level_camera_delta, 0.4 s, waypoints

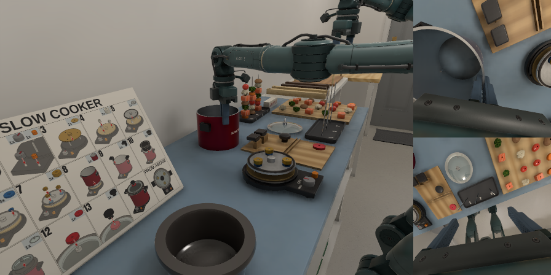R 475 113 967, 0 100 0, 70 0 71, 110. L 49 288 833, 0 100 0, 28 0 -96, 4. Base. Camera 399, -2 38 92, 100 4 0

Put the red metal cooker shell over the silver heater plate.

R500500500 L509442484500500500496 B500500500
